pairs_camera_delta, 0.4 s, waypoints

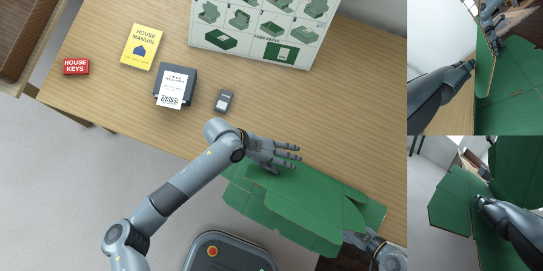R 423 290 1132, -20 -2 98, -67 -72 -15, 28, tips 58 103 74, 33 142 98, 6 154 101, -22 144 97. L 178 64 1061, 22 17 96, -96 -17 24, 29, tips 57 -103 74, 33 -143 96, 6 -155 100, -22 -144 97. Base. Camera 1888, 0 -16 -99

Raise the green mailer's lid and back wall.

R: position x=+3 y=+12 z=+16 rotation rx=-5.1 ry=+2.6 rz=-1.1 grip=-15 thumb thumb_x=+0 thumb_y=+0 thumb_z=+0 index index_x=-1 index_y=-7 index_z=+7 middle middle_x=+0 middle_y=-17 middle_z=+16 ring ring_x=+1 ring_y=-11 ring_z=+10 | L: position x=-14 y=+49 z=+18 rotation rx=-1.2 ry=-2.1 rz=+2.1 grip=+1 thumb thumb_x=+3 thumb_y=+2 thumb_z=+0 index index_x=+0 index_y=+0 index_z=-1 middle middle_x=+0 middle_y=+1 middle_z=+1 ring ring_x=+0 ring_y=+0 ring_z=+0 | base forward=+0 left=+0 turn_left=+0.0
